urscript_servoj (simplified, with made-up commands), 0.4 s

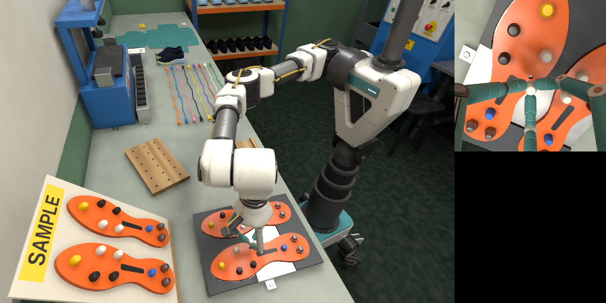R joints 95 -6 -83 53 -92 99 -20, 561 182 904, -9 -3 -100, -18 -98 5, 11, tips 0 -11 199, 11 6 199, -10 6 199. Torso joints 276. Base. Camera 777 452 1529, -34 -66 -67, -90 44 2
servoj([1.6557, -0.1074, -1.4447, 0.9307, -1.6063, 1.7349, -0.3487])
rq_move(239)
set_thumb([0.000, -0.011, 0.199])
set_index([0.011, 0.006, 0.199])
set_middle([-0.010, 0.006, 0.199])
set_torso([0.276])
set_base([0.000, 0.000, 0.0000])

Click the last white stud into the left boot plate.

servoj([1.6407, -0.1084, -1.4541, 0.9264, -1.6118, 1.7237, -0.3536])
rq_move(255)
set_thumb([0.000, -0.004, 0.197])
set_index([0.001, 0.000, 0.195])
set_middle([0.000, 0.000, 0.195])
set_base([0.000, 0.000, 0.0001])
